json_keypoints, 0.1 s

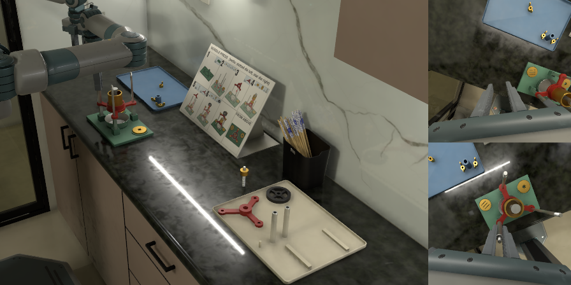R 507 177 163, -1 0 -100, -52 -85 0, 14. L 518 362 196, 0 0 -100, 49 -87 0, 37. Base. Camera -197 -1746 1140, 46 72 -52, 85 -53 1
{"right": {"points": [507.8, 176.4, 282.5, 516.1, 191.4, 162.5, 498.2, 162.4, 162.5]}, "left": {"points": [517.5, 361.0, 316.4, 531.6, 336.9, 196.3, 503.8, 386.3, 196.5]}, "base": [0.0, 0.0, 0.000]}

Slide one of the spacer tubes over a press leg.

{"right": {"points": [507.1, 176.4, 282.5, 519.2, 197.7, 162.5, 493.4, 155.9, 162.5]}, "left": {"points": [517.5, 361.0, 316.5, 531.6, 337.0, 196.4, 503.8, 386.4, 196.6]}, "base": [-0.1, -0.2, 0.000]}
